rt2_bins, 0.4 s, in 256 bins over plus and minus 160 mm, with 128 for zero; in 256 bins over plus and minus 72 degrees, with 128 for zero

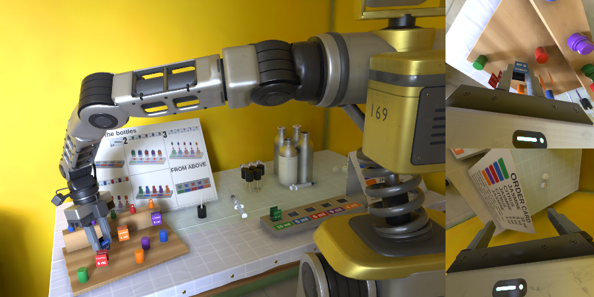R 467 -290 981, 36 7 -93, 91 17 37, 110. L 250 613 804, -11 -18 -98, 85 -53 0, 29. Base. Camera -532 367 1293, 94 -9 -31, -11 -99 -4

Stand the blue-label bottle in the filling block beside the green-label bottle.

0 128 128 128 128 128 128 0 128 127 158 128 128 128 202 128 128 128
